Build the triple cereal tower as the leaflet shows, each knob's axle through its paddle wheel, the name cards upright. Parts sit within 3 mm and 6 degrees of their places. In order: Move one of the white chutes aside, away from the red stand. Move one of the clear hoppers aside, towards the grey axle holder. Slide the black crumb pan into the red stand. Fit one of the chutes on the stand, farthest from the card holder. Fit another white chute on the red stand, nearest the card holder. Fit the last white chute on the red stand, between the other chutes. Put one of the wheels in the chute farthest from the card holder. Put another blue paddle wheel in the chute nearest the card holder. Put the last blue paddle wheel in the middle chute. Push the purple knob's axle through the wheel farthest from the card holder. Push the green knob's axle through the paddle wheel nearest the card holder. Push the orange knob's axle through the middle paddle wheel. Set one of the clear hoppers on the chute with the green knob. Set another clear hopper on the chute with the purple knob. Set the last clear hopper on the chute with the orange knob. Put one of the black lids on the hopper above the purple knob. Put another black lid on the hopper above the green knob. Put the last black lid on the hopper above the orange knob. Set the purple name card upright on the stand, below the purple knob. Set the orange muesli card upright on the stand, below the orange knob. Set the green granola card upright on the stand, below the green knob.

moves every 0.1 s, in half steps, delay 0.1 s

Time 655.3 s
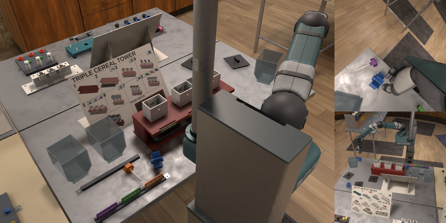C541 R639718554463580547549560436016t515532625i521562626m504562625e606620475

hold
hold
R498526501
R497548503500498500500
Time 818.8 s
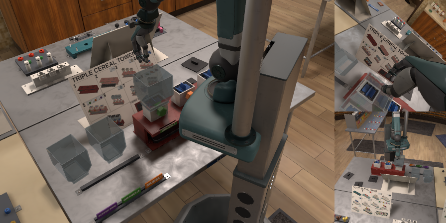C541 R469661510517592465444538573023t515528624i521566625m504566625e542554462

R418508451502454493500
R407516434501446491500
R403526421501442491500
R405536409503440490500
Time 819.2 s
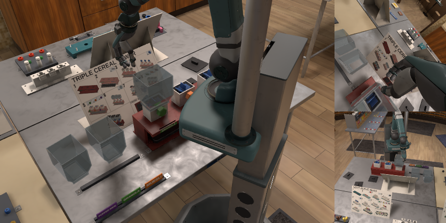C541 R454662503532591473426541553028t515525624i521569625m504568625e531555467

R407540404504440492500
R411542403504442492500
R413542402504446492500
R413544402504446492500
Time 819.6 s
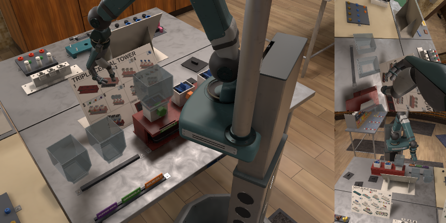C541 R436670486546588491413547518028t515525624i521569625m504568625e513560468

R414544404504448494500
R415544403504448494500
R418544404504450494500
R419546406504452494500
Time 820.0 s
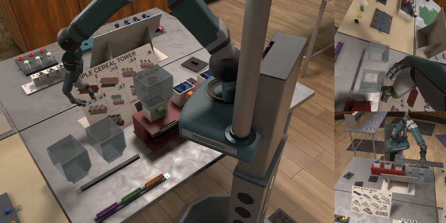C541 R418678469550586510415552487028t515525624i521569625m504568625e494570464

R417548409504454494500
R420548410504454494500
R423548411504456494500
R430552419502460495500
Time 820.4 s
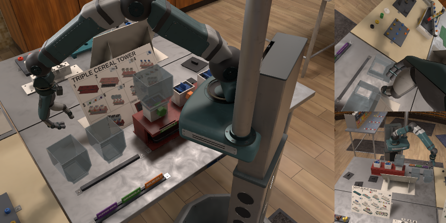C541 R400687452549583528427556461028t515525624i521569625m504568625e477587455

R441558432503466497500
R464564456502478499500
R487560477503490501500
R502538493
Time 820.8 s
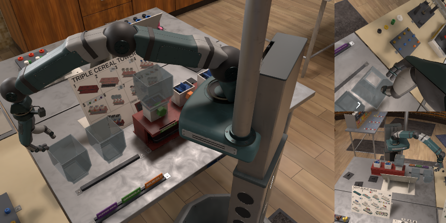C541 R387698439544581540441559445028t515525624i521569625m504568625e466608448

hold
R504502500
hold
R504506500
